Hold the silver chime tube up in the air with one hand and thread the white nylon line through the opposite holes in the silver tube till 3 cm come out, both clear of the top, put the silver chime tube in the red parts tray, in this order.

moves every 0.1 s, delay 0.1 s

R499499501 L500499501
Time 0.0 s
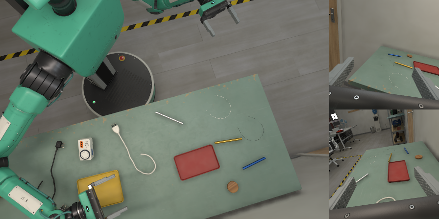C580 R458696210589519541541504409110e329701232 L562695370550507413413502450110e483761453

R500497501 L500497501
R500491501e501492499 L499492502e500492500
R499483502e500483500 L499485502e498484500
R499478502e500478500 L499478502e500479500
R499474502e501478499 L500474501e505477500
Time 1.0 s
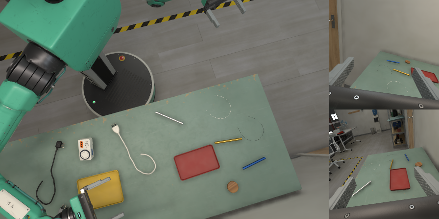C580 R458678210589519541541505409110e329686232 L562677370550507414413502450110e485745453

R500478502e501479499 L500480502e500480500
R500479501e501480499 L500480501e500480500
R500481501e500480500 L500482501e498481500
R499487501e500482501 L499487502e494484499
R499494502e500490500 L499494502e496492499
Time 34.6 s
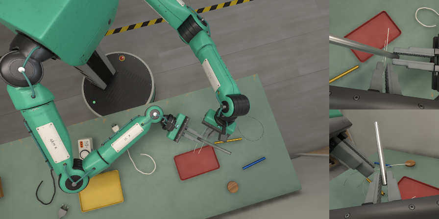C580 R535714258589521459456508410011e413694224 L541710261477589460413499549006e525688368

R503496497509491497500 L514473525
R509492490505494503500 L516476529
R515490480503494508500 L515481529500500500500
R520490472503492512500 L512485525e507499513
R522493468504491514500 L509489519
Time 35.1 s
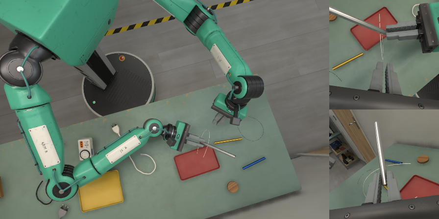C580 R539711253593526476470522407011e408686219 L548697273477589460413499548006e532685377

R523497468504491515500 L506494513
R522503471504490515500 L504496508
R520506475505489515500
R513507481504491513500
R507506489503492510500e525455503 L499499502
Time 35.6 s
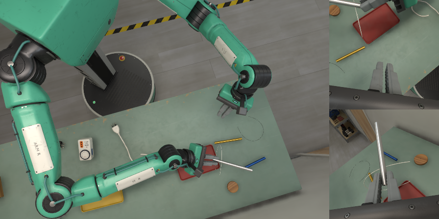C580 R551713236585552496481522404011e417661213 L551694279477589460413499548006e534685381

R503507493503493509500e524457505
R500507492503494509500e521467507 Le500502497
R495509495503494509500
R491509500503492509500
R478512503503493507500
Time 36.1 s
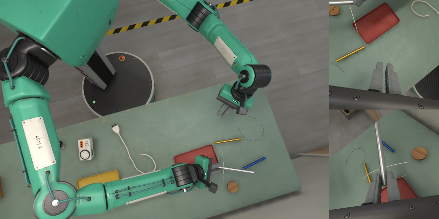C580 R553717230575566509490525404011e426643215 L551694279477589460413499549006e534686381

R464512505502496504500
R458515505e473502491
R461519505e475501493
R466524505499500500500e481504495
R470529504498500500500
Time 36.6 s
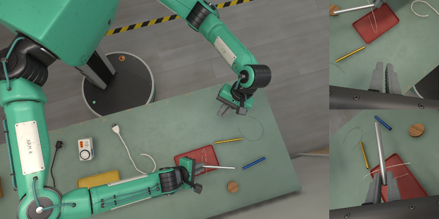C580 R537724231569570516495527404011e414645211 L551694279477589461413499549006e534685381

R476529504495500501500e492512499
R482527504491500501500e491521499
R487524503488500501500e491528500
R490524501487500501500
R494522501488500500500
